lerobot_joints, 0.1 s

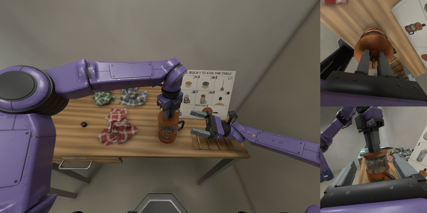R joints 132 75 21 121 52 -63 60, 428 -153 1009, 17 97 18, 98 -17 0, 94. L joints 125 10 73 87 95 100 74, 449 -39 1028, 0 0 -100, 57 -82 0, 23. Torso joints 684. Base. Head 0 45. Camera 131 0 1403, 71 0 -71, 0 -100 0
{"right_j1.pos": 132.0, "right_j2.pos": 74.9, "right_j3.pos": 21.3, "right_j4.pos": 120.6, "right_j5.pos": 51.8, "right_j6.pos": -63.5, "right_j7.pos": 60.1, "right_grip.pos": 100, "left_j1.pos": 125.4, "left_j2.pos": 9.7, "left_j3.pos": 72.7, "left_j4.pos": 87.4, "left_j5.pos": 94.9, "left_j6.pos": 99.6, "left_j7.pos": 74.4, "left_grip.pos": 25, "t1.pos": 684.0, "forward.pos": 0.0, "left.pos": 0.0, "turn_left.pos": 0.0, "pan.pos": 0.1, "tilt.pos": 45.1}

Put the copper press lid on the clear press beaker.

{"right_j1.pos": 131.8, "right_j2.pos": 74.8, "right_j3.pos": 21.4, "right_j4.pos": 120.5, "right_j5.pos": 51.9, "right_j6.pos": -63.5, "right_j7.pos": 60.0, "right_grip.pos": 100, "left_j1.pos": 125.1, "left_j2.pos": 9.9, "left_j3.pos": 72.6, "left_j4.pos": 87.7, "left_j5.pos": 94.7, "left_j6.pos": 99.1, "left_j7.pos": 74.7, "left_grip.pos": 14, "t1.pos": 684.0, "forward.pos": 0.0, "left.pos": 0.0, "turn_left.pos": 0.0, "pan.pos": 0.2, "tilt.pos": 45.1}
